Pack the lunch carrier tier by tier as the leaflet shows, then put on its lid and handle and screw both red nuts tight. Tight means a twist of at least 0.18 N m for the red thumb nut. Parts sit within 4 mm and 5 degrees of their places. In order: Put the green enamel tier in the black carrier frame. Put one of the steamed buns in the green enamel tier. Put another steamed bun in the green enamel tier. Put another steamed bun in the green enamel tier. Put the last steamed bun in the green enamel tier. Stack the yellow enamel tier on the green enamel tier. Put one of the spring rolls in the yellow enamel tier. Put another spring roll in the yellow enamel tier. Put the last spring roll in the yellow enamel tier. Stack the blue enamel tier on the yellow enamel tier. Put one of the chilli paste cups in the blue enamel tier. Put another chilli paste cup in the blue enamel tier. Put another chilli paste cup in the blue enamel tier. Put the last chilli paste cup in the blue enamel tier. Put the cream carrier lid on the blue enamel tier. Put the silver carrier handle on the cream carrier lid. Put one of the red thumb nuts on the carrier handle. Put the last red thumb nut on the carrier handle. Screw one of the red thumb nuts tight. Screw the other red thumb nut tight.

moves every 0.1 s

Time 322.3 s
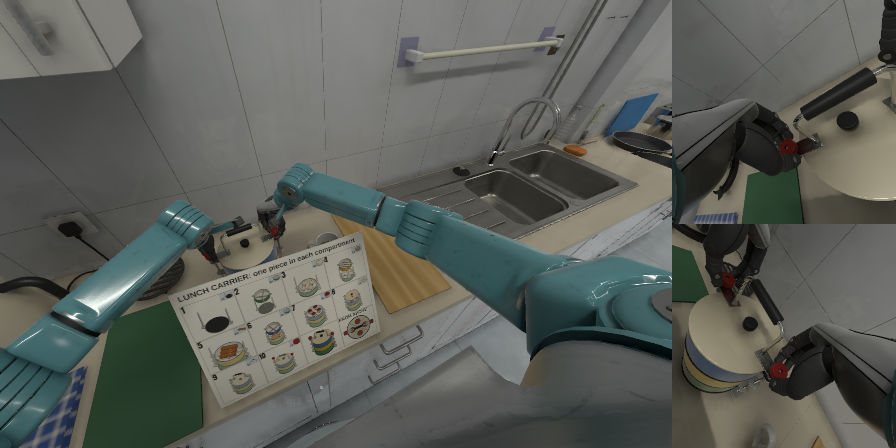C544 R459623372501600500425501566019t514530624i524565625m506564624e542575324 L420623350500600500561500421021t517471624i524435625m506435625e411576263 E474545

R498500500500555501500i499493498 L499500499500557500500t500484496i499506499m500507498
R498500500500558501500 L499500500500556499500
R498499500501559500500 L499500500500551499500m500507497
R498499500501558500500t503512497i499494499m500496499 L499500501500544499500t499488497m500507498
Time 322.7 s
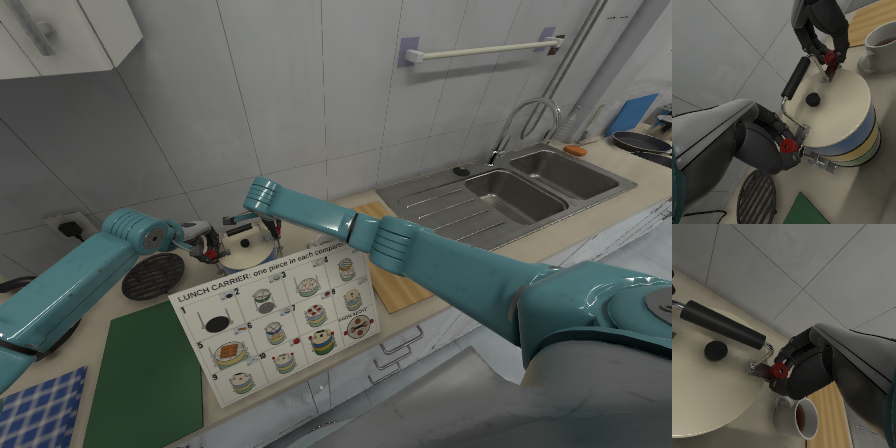C544 R459623372500600499496501600019t514530624i524564625m506564624e530578318 L420623350499600499490499400020t517470624i524435625m506435625e400574256 E474545

R499499500501541500500t501505499i500498500m500498500 L499500501501528499500t500495499i500502499m500503499
R499499500501517499500t501500500i500501500m500501500 Lt500500499i500499500m500499500
R499499501501486499500t500499500e514502506 L500500501500490500500t500501500i500498500m500498500
R499500501501460500500t501498500i500502500m500502500 L500500500499472500500i500498500m500498500
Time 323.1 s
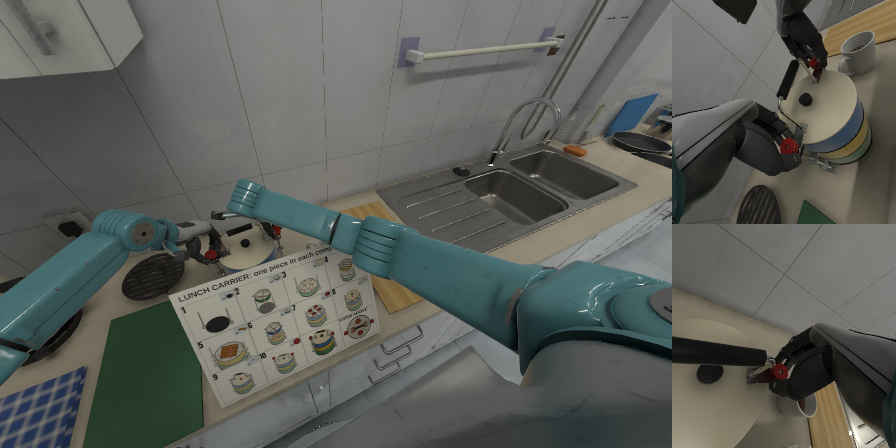C544 R459623372500600500505500600023t513528624i524566625m506566624e523576316 L420623350500600500485500401023t517472624i524433625m506434625e400572256 E474545

R501500500500446500500i500502500 L500500500500458500500t500501500i500497500m500497500
R501500499499443500500m500501500 L501500501500451500500t500501500e514507508
R500500500499444501500 L501500501500446500500t500502500i500499500
R500500501500447501500t500501500i500499500m500498500 L500500501500445501500t498501500m500501500
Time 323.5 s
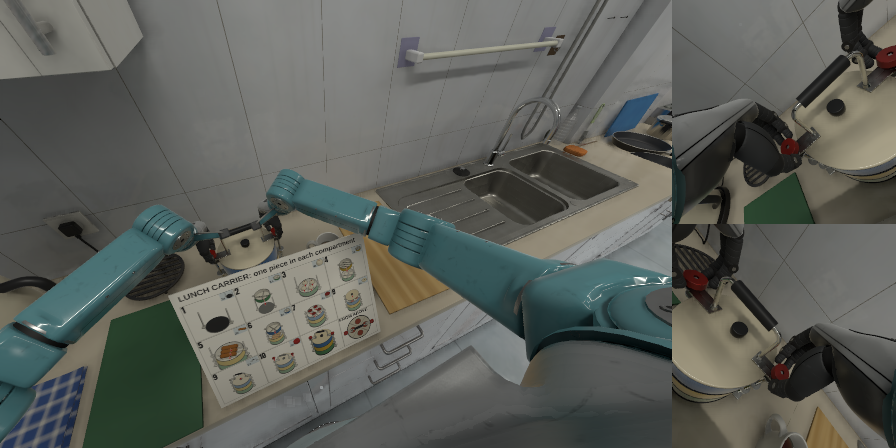C544 R459623372501600500432501573025t514527624i524567625m506567625e540578322 L420623350501600499553499415027t517474624i524431625m506431625e405575259 E474545

R501499502500452501500i500498500 L500500500500444501500i500502500
R501499501500457501500 L500500500500443501500
R500499501500470501500m500498499 L501499500500458501500
R499499500500486501500t499502500 L502500499500481501500
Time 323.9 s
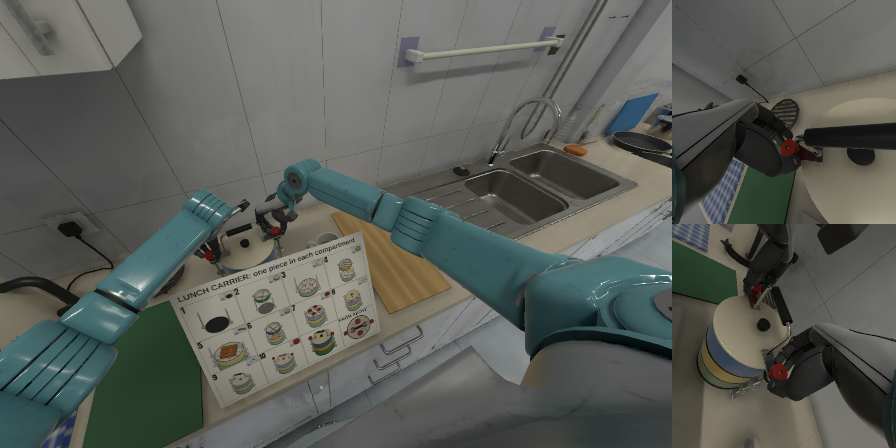C544 R459623372500600500404500530023t515527624i524566625m506565624e540573324 L420623350500600500594500465026t515474624i524433625m506433625e422574270 E474545

R499500500t499502499m500500499 L500500499
Rt498503499
R500500501
Rt500501500i500498500m501499502 Lt500496500i500503500m500503500
